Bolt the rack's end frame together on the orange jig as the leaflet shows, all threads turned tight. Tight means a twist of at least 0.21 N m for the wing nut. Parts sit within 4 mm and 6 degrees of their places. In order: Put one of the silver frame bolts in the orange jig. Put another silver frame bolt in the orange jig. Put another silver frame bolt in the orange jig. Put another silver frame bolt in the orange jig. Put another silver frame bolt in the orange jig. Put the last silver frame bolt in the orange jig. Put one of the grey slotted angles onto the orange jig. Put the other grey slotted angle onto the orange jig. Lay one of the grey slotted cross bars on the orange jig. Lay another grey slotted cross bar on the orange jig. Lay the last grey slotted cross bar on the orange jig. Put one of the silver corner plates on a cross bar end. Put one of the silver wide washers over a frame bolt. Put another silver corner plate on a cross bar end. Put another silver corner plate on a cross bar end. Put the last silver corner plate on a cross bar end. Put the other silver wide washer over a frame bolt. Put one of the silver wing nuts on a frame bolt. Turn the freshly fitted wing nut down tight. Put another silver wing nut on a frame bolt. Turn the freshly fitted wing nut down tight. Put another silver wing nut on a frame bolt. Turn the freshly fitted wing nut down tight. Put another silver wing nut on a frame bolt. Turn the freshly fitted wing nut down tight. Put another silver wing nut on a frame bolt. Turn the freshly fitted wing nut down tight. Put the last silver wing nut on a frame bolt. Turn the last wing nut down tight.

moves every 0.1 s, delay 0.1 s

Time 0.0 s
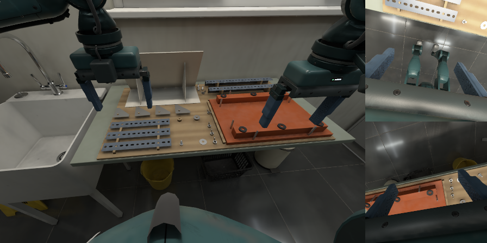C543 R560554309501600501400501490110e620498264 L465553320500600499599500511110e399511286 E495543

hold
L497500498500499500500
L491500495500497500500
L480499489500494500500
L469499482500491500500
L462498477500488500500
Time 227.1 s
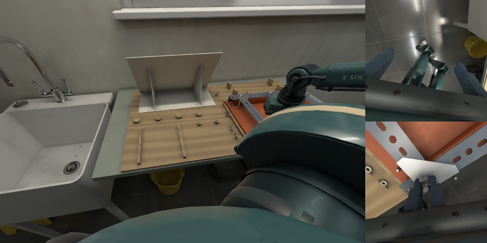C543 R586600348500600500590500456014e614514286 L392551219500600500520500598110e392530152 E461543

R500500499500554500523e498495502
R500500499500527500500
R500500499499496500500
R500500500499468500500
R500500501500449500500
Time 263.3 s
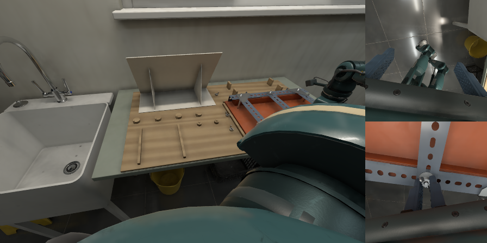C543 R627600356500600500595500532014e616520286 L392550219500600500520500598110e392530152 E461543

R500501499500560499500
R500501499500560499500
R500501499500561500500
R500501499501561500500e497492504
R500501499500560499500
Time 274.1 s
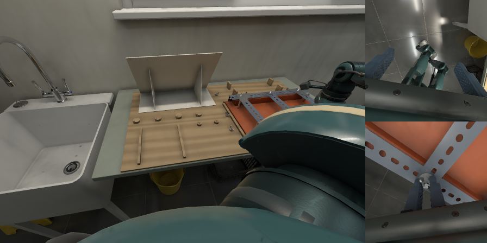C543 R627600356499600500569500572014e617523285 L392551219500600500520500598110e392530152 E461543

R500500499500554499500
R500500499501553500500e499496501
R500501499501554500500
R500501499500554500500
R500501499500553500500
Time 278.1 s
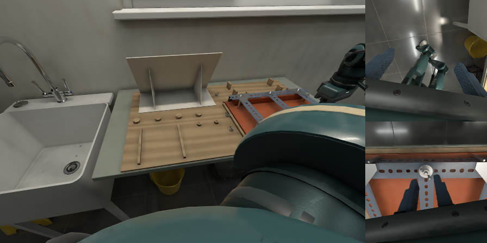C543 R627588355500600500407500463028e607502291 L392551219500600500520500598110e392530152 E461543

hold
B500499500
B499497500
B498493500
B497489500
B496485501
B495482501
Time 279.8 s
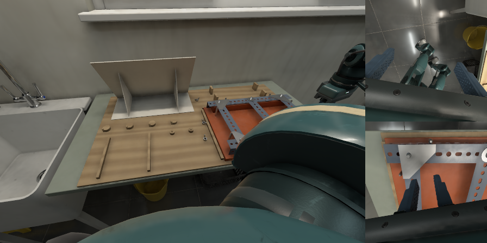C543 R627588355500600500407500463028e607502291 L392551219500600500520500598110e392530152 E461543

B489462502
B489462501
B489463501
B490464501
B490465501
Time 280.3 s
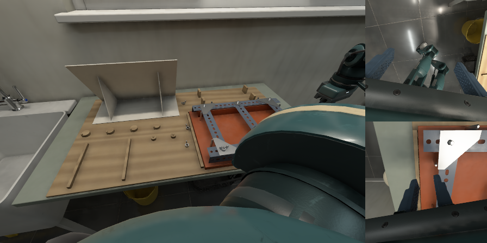C543 R627588355500600500407500463028e607502291 L392551219500600500520500598110e392530152 E461543

B490466501
B491468502
R500500500 B492471501
B492474501
B493477501
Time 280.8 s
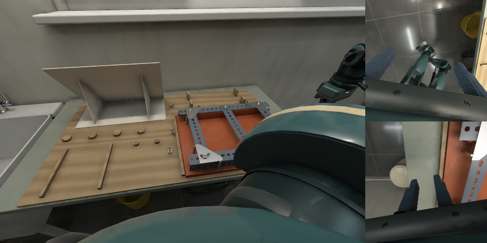C543 R627588355500600500407500463028e607502291 L392551219500600500520500598110e392530152 E461543

B494479501
B495482500
B496486500
B497490501
B498493501
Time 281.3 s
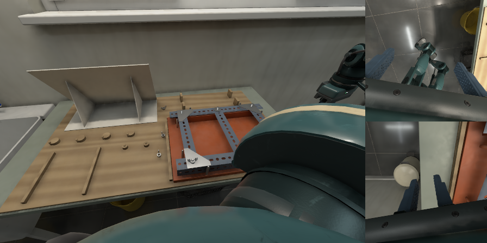C543 R627588355500600500407500463028e607502291 L392551219500600500520500598110e392530152 E461543

hold
hold
hold
hold
hold
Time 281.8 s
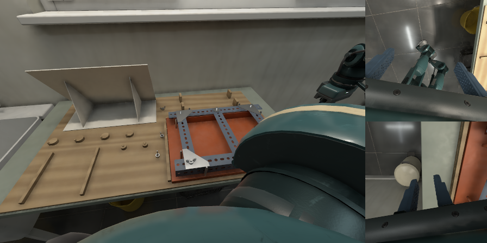C543 R627588355500600500407500463028e607502291 L392551219500600500520500598110e392530152 E461543

R493501499500496500497
R483501497500491500500
R470501495500483500500
R458502493500477500500
R451503492500473500500
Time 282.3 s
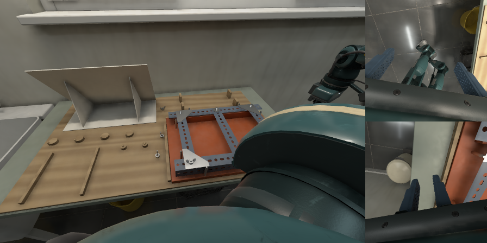C543 R614589353501600500419500442025e606499288 L392551219500600500520500598110e392530152 E461543

R448502492500471501500e499496493
R447503491499471501500e500499496
R448503491499471501500
R448503491500471501500
R447503491500471501500
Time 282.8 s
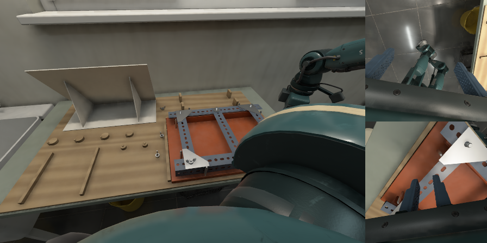C543 R586590348501600500462500407025e605496287 L392550219500600500520500598110e392530152 E461543

R447503491500471501500
R447503491500471501500e501509517
R447503491500471501500e501513522
R447503492500472501500e499515527
R447504491499471500500e498520532
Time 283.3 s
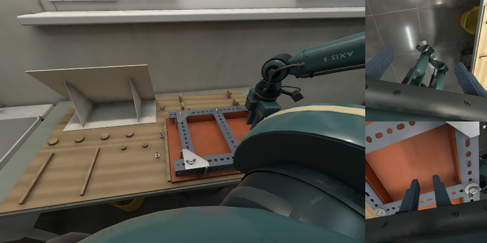C543 R557592343500600501517500401025e604501298 L392551219500600500520500598110e392530152 E461543

R447504491499471501500e497527537
R448503491500471501500e495536540
R449503491500472501500
R458503493500478501500
R468502495500483501500
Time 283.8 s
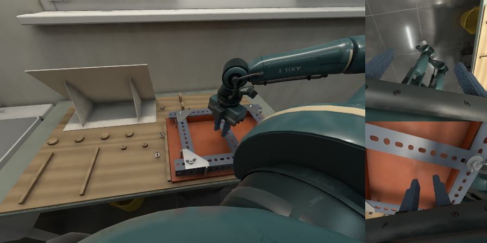C543 R530593338501600500564500423025e601524319 L392551219500600500520500598110e392530152 E461543

R474501496500486501500
R473502496500486501500e475582521
R463503494500480500500e458573525
R453503492500474500500e443551529
R448503491500472500500e442529528
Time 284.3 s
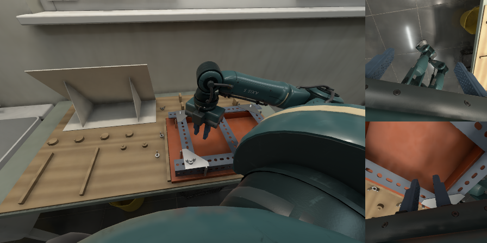C543 R511595334500600500587500451025e583562333 L392551219500600500520500598110e392530152 E461543

R447503490500471500500e443513526
R447506490500471501500e448501522
R448510491500471501500e451495518
R454517492500474501500e460492513
R462524493500479501500e467500506
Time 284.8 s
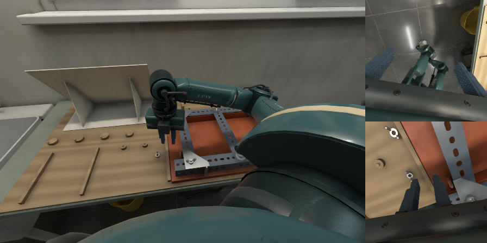C543 R483599329501600500600499503025e554563344 L392550219500600500520500598110e392530152 E461543

R476524495500487501500
R489519498500494501500
R498511500
hold
R500500500
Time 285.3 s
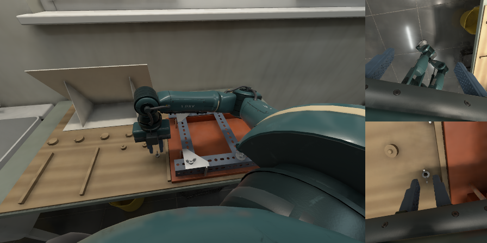C543 R476608328500600501599500516025e549566343 L392550219500600500520500598110e392530152 E461543

hold
R500500500
R500504500
R500509500
R500514500499501500500
R500517500
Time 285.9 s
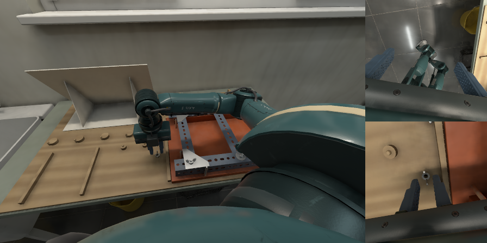C543 R476611328500600500599500515025e549567343 L392550219500600500520500598110e392530152 E461543

R500515501
R500511500
R500506500
hold
hold
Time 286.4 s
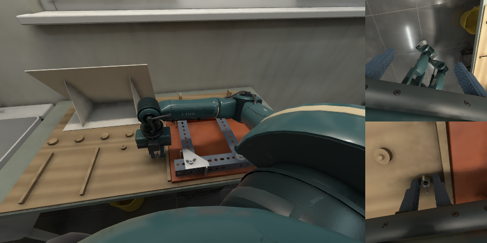C543 R476616329500600500599500515025e550569342 L392550219500600500520500598110e392530152 E461543

R500500500500500500475
hold
hold
hold
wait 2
R500493500
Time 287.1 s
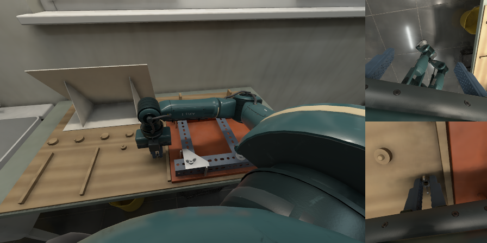C543 R476616329500600500599500515014e550569342 L392550219500600500520500598110e392530152 E461543

R502485500500499500500
R508473501500496500500
R515464501500492500500
R527464502500486500500
R538471503500480500500
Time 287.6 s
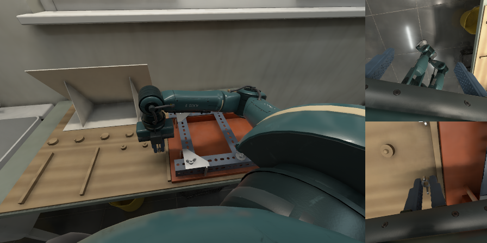C543 R481603329500600500597500524014e555562344 L392551219500600500520500598110e392530152 E461543

R545479504500477500500
R548486503500475499500
R550492503500474499500
R551496504500473500500
R551497504500473500500
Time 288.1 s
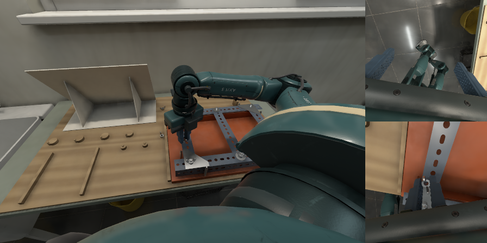C543 R507594331500600500576500565014e584549335 L392551219500600500520499598110e392530152 E461543

R551497503500473500500
R551496503500473500500
R551496502500473499500
R552497501500473499500e532461446
R552497499500473500500e526466442
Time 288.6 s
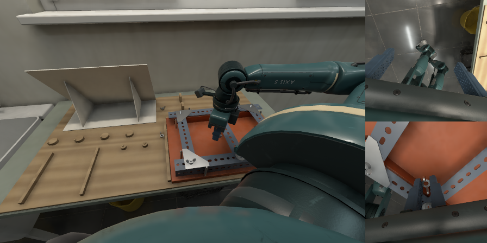C543 R535593332500600500535500594014e608528310 L392551219500600500520499598110e392530152 E461543

R552496498500473500500e521472440
R552496496500472499500
R552496495500472499500
R551496494500473500500
R551497492500473500500
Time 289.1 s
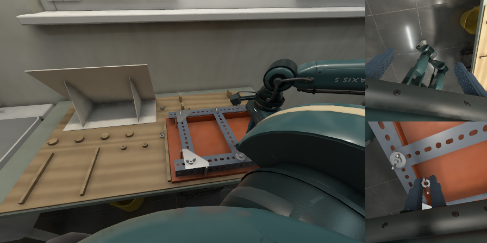C543 R563591331500600500485500599014e616516278 L392551219500600500520500598110e392530152 E461543

R551498492500473499500
R549500492500474499500e498502463
R543502493500476499500e499507470
R531505495500483499500e499505483
R518506497499490499500
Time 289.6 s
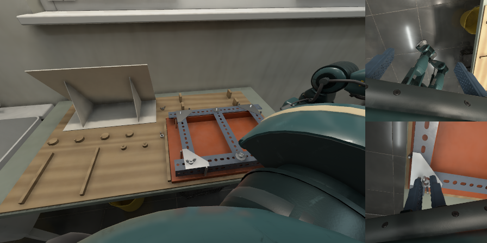C543 R589591327500600500442499582014e615517259 L392551219500600500520499598110e392530152 E461543

R507504499
hold
R500500500
hold
R499501500
R496503498
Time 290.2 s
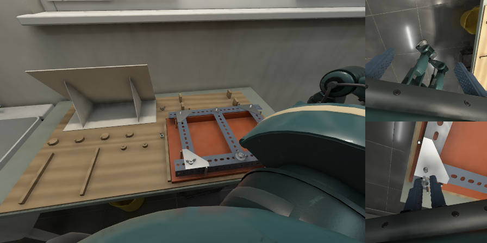C543 R592593326500600500438500578014e615517259 L392551219500600500520500598110e392530152 E461543

R494506496
R494509496
R496510498
R498508499
R499505500
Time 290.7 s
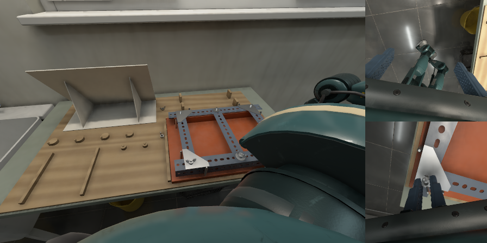C543 R589597325500600499438501578014e616517260 L392551219500600500520500598110e392530152 E461543

hold
R500501500
hold
hold
R500502500
R500504500
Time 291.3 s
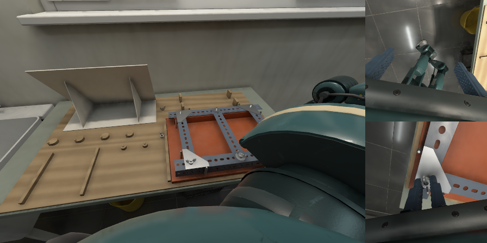C543 R589598325500600500438501578014e616517260 L392551219500600500520500598110e392530152 E461543

R500504500
R500503500501505500500
R500501500501526500500e500501499
R500500500500547500500
R500501500500557501500
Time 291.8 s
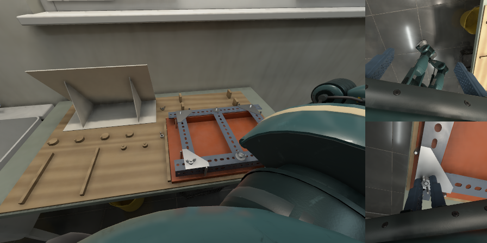C543 R589600325500600500461500592014e616517261 L392551219500600500520500598110e392530152 E461543

R499501499501559500500e499497500
R499500499501559500500
R499501499500559500500e499497501
R499501500500559500500
R499501500500559500500e500496501
